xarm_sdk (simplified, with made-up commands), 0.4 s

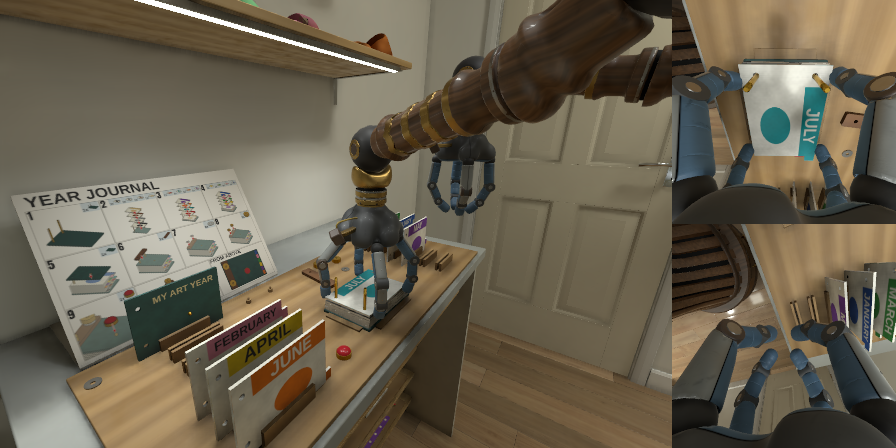R 462 -247 987, 0 0 -100, 45 -89 0, 33, tips 0 -26 179, 27 0 179, 1 26 179, -26 0 179. L 550 10 849, 0 0 -100, 70 71 0, 152, tips 0 88 179, 82 -1 179, 1 -83 179, -85 2 179. Base. Camera 249 504 1168, 59 -75 -30, -79 -61 -1
right.set_servo_cartesian([462.2, -246.6, 986.8, -179.9, 0.1, 26.9])
right.set_gripper_position(143)
right.move_thumb(0.0, -26.5, 178.7)
right.move_index(26.5, 0.3, 179.0)
right.move_middle(0.5, 26.1, 179.1)
right.move_ring(-26.3, -0.5, 179.1)
left.set_servo_cartesian([550.3, 10.2, 848.8, -180.0, 0.1, 135.5])
left.set_gripper_position(660)
left.move_thumb(0.0, 88.2, 178.7)
left.move_index(81.8, -1.1, 179.4)
left.move_middle(1.3, -83.1, 179.3)
left.move_ring(-85.3, 1.5, 179.2)
base.move(0.0, 0.0, 0.0)

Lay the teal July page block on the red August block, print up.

right.set_servo_cartesian([462.3, -246.8, 986.8, -179.9, 0.1, 26.9])
right.move_thumb(0.0, -25.9, 178.4)
right.move_index(26.8, 0.4, 178.9)
right.move_middle(0.4, 26.2, 179.0)
right.move_ring(-26.4, -0.4, 179.1)
left.set_servo_cartesian([549.8, 9.7, 877.6, -180.0, 0.1, 135.5])
left.set_gripper_position(690)
left.move_thumb(0.0, 92.1, 178.8)
left.move_index(85.6, -0.5, 179.5)
left.move_middle(0.7, -87.0, 179.4)
left.move_ring(-89.1, 0.9, 179.4)
base.move(0.1, 0.1, 0.0)
